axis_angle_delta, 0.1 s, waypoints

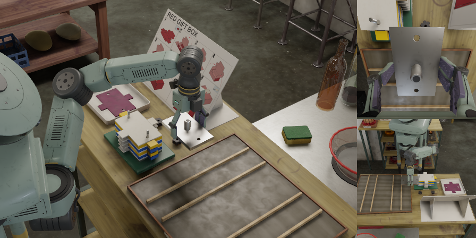R 657 178 152, 1 0 -100, 95 32 0, 90. Base. Camera 275 -860 1126, 24 72 -65, 95 -30 3

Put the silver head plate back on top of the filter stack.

position: -8.1 6.9 -0.2; rotation: 0.55 0.79 -0.27 0.7; gripper: 7.0
base: 0.0 0.0 0.0
